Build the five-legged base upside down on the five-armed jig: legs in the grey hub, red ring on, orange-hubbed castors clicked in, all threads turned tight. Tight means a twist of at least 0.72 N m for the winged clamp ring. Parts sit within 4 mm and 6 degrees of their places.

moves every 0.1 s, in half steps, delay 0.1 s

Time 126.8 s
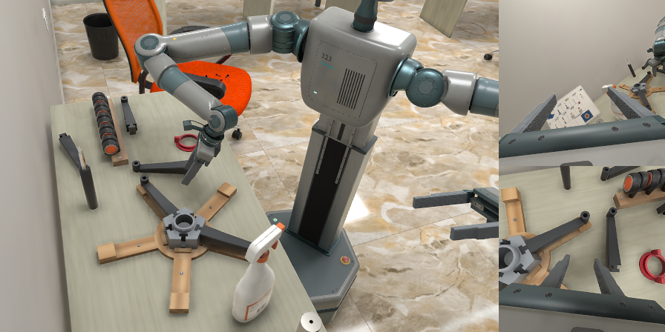C543 R472754506456590499499501600060e443677566 L610657388401507485489541590128e737639458

R433508622500486527500e490496623
R443510606499488524500e498500606
R460518575500492516500
R475522546500496510500
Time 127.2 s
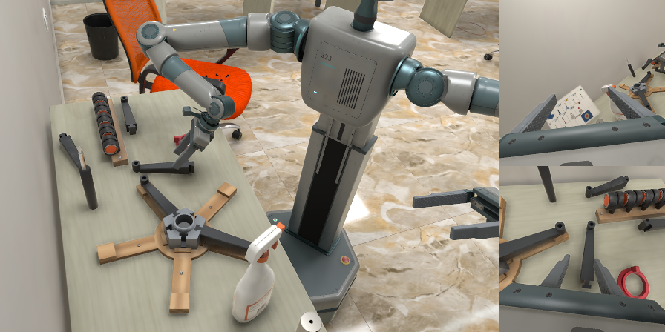C543 R463756524445583495492500600060e442677584 L610657389401507485489541590128e737639458

R489520522
hold
R499504504
hold
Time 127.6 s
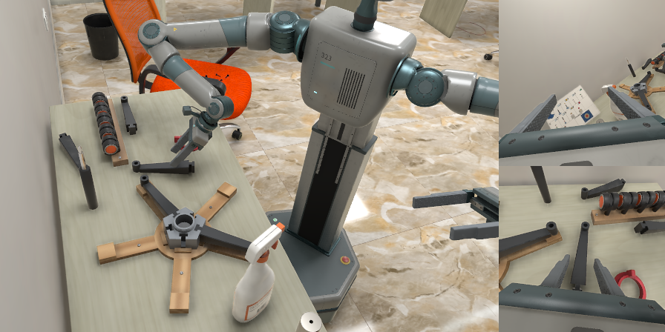C543 R461758526443582495491500600060e442678586 L610657388401507484489541590128e736639458

hold
R500510500
R499522498
R499540498
R498550500
R498552501
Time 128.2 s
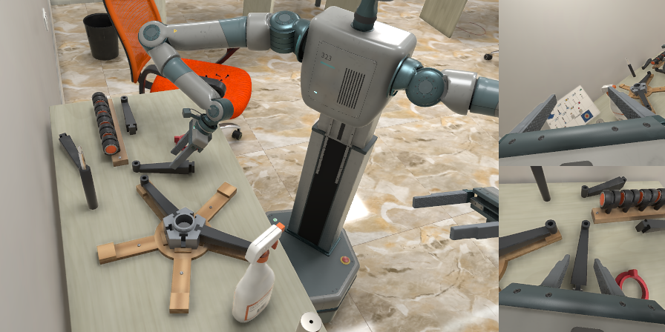C543 R461762525443582495492500600060e443681586 L610657389401507484489541590128e737639458

R500548502
R500538502
R501528502
hold
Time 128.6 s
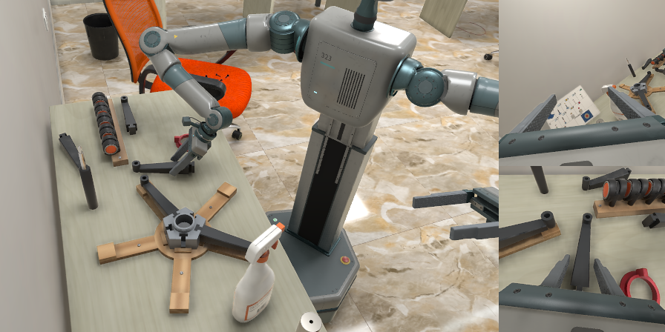C543 R461769525443582495492500600060e443684585 L610657389401507484489541590128e737639458

R501508502
hold
R500500502500500500460
R500498502500500500460
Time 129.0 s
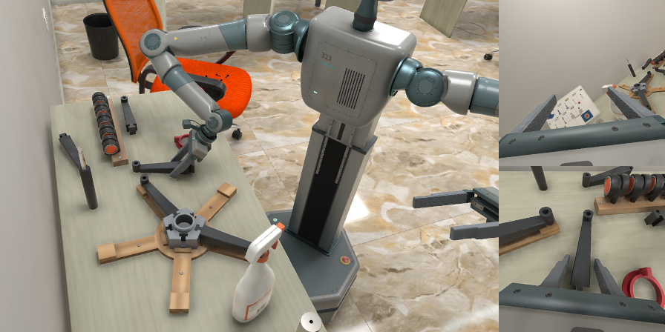C543 R461771525443582495492500600060e443685585 L610657389401507484489541590128e737639458

R500498502500500500460
R500498502500500500490
R500496502500498500490
R500480500500496500490e496484499
R500460498500490500500e494472507
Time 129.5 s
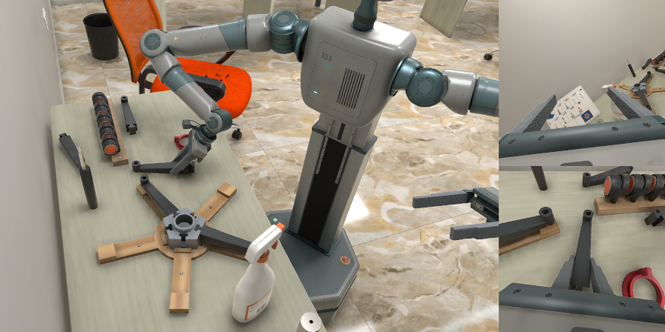C543 R461771525443582495491500600035e443684585 L610657388401507484489541590128e737639458

R499432485500478500500e492456519
R497412470500466500500e491444531
R492408445500456500500e490438526
R487416421500450502500e491440510
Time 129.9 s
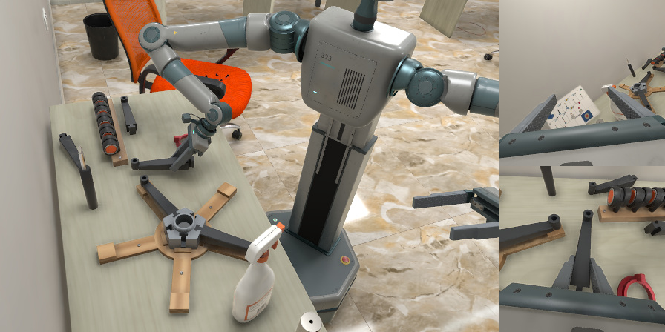C543 R461763523444582490482500598035e442679587 L610657388401507484489541590128e737639458

R487438396500448502500
R489456380498448501500
R497470372498448500500
R505478370498448500500
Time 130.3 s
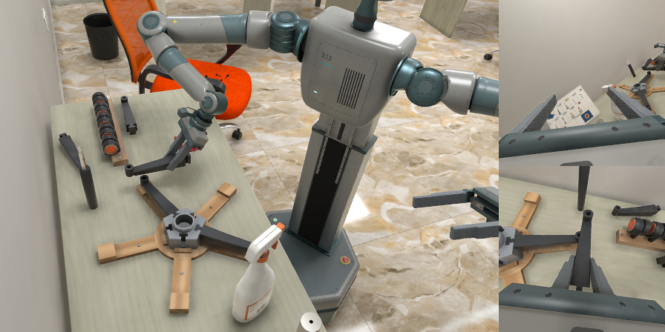C543 R459751506449582474453499588035e441670586 L610657389401507484489541590128e737639458

R517482373498448500500e499480440
R525484372498448500500
R535484375498448500500
R539486376498448500500
